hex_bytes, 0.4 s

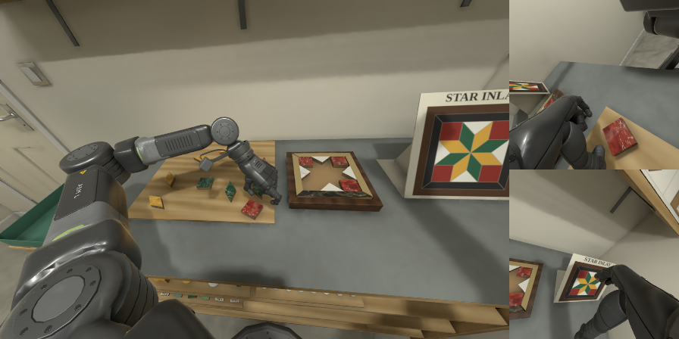R 408 62 279, 0 100 0, 58 0 81, 96, tips 15 -12 123, 21 106 124, 4 106 125, -13 107 122, -28 104 102. L -10 402 321, 0 100 1, -85 0 53, 36, tips 15 -11 112, 15 -82 113, 6 -44 74, -10 -40 66, -21 -39 60. Base. Head 36 35. Camera 1291, -5 66 75, 100 8 0

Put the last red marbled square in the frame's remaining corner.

8008008008008008000008008008008008008008008008008008008008008008008A78C584B7F47FF82B9EA800800800800800800800800800800800800800800800800800800800800
